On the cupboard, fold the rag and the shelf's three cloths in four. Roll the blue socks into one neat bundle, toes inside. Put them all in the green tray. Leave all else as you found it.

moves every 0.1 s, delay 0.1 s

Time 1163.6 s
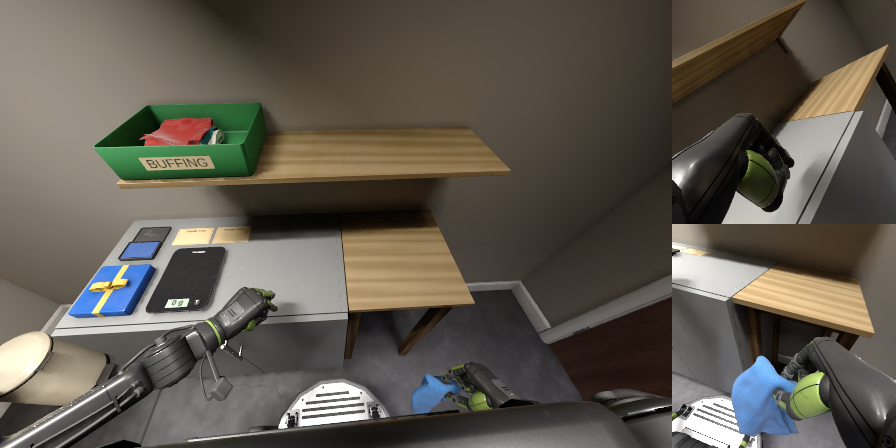C548 R564659268448586497491498600000t514538623i516556624m507545563r490543556l478542551e634558247 L461642306531587539446550433000t521456580i518453624m506457574r490460566l478462560e379594222

R472489512499491510500
R473489510499491508500
R475489510499491507500
R477489510499490506500
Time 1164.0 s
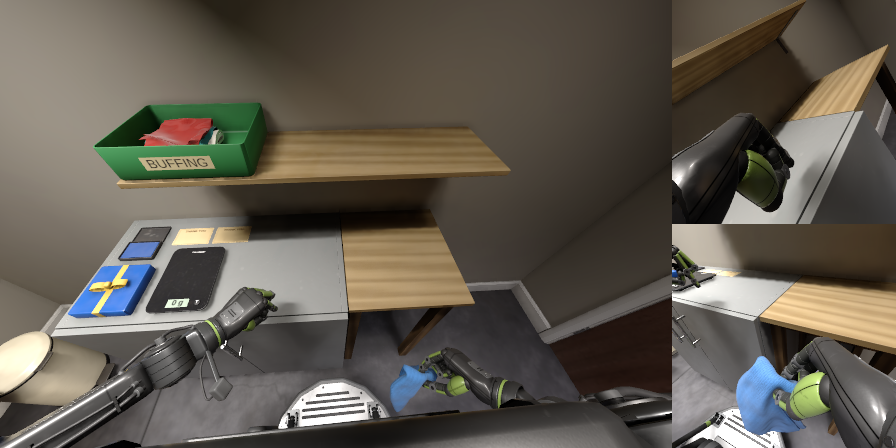C548 R551655273438578488478498598000t515538623i516556624m507545563r490543556l478542551e634561248 L461642306531587539446550433000t521456580i518453624m506457574r490460566l478462560e379594222

R479490510499490505500
R480491510500490503500
R483492510500490501500
R486492510499491499500
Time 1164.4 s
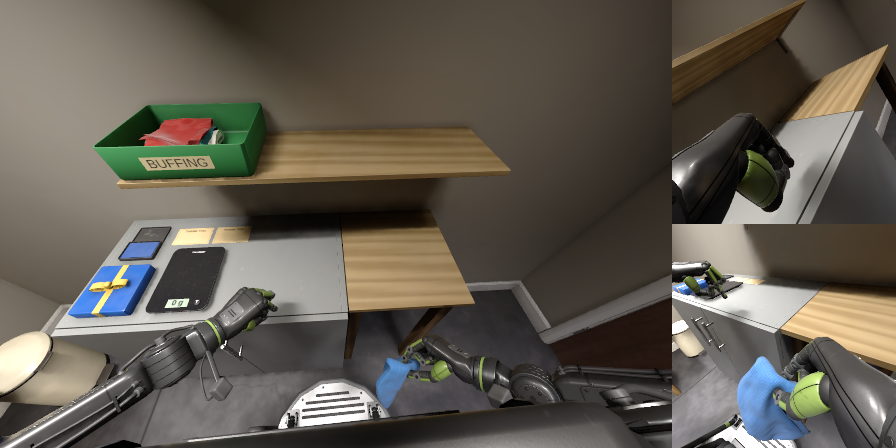C548 R542651277436574477464497593000t515537623i516556624m507545562r490543556l478542551e633565248 L461642306531587539446550433000t521456580i518453624m506457574r490460566l478462560e379594222

R488493512500492498500
R490494512501492497500e498511499
R492494514501493495500e498513495
R496495515501495494500e498511497
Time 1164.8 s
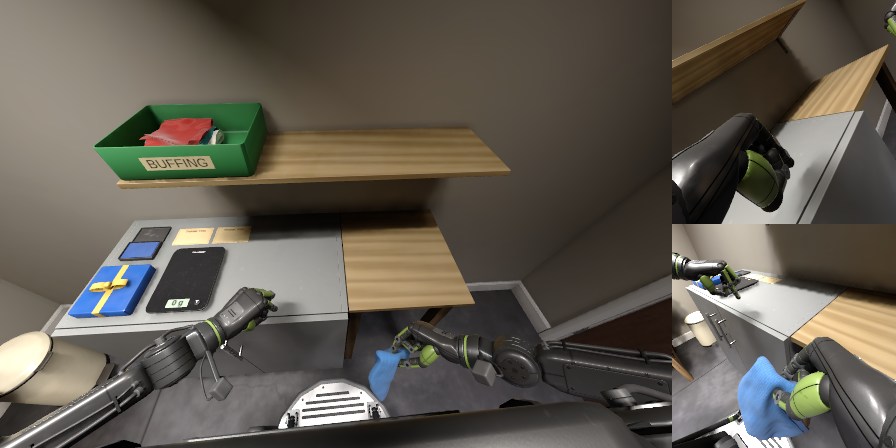C548 R537648282443576470452499588000t515537623i516556624m507545562r490543556l478542551e633569249 L461642306531587539446550433000t521456580i518453624m506457574r490460566l478462560e379594222

R498495518502496493500
R499495520503497492500
R501495522503499491500
R502494523503500491500
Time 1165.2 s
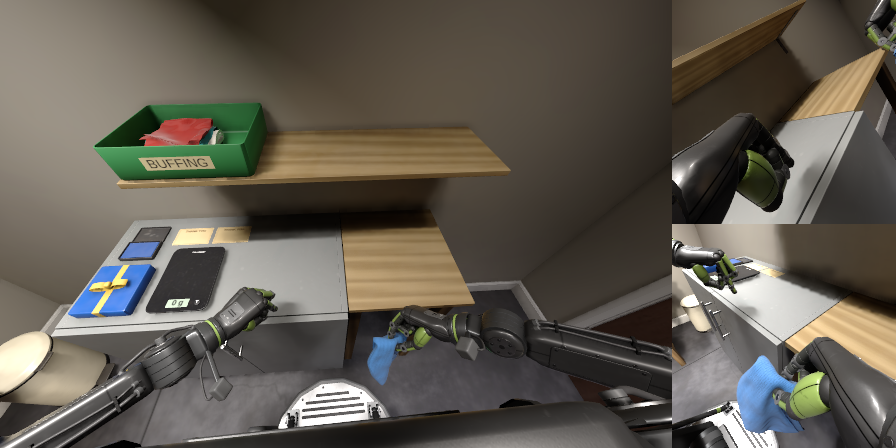C548 R537647289452582469448502585000t515537623i516556624m507545563r490543556l478542551e631574249 L461642306531587539446550433000t521456580i518453624m506457574r490460566l478462560e379594222

R504492525504502491500
R505491527505503490500
R506490528506504490500
R507489528506505491500
